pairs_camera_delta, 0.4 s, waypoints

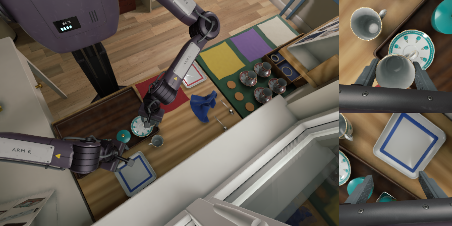R -209 200 709, 6 39 92, -28 89 -36, 84. L -97 45 815, -16 49 86, -95 -31 0, 62. Base. Camera 886, 12 -35 -93

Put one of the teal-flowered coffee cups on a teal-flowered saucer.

R: position x=+0 y=+0 z=+0 | L: position x=-45 y=+6 z=+7 rotation rx=-0.1 ry=-0.1 rz=+0.1 grip=-14 | base forward=+0 left=+0 turn_left=+0.0
